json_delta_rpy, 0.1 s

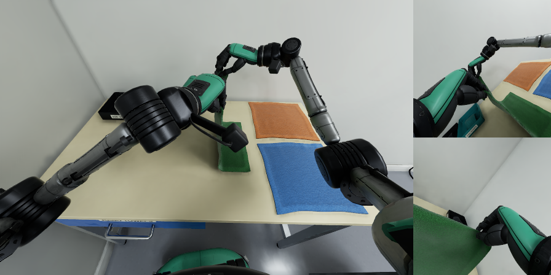R 651 -136 1096, 32 55 -77, 39 67 64, 0, tips 15 38 125, 21 53 127, 2 52 126, -13 48 122, -28 49 110. L 424 -84 1105, 47 -30 -83, -69 47 -56, 0, tips 14 -47 124, 23 -54 127, 2 -49 126, -12 -47 121, -28 -49 109. Base. Head -8 42. Camera 123 -12 1329, 67 -10 -73, -14 -99 1

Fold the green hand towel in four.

{"right": {"position": {"x": 0.6, "y": 9.2, "z": -8.9}, "rotation": {"roll": -0.3, "pitch": 0.1, "yaw": -0.2}}, "left": {"position": {"x": 1.5, "y": 9.1, "z": -8.2}, "rotation": {"roll": 0.8, "pitch": 1.2, "yaw": 0.2}}}
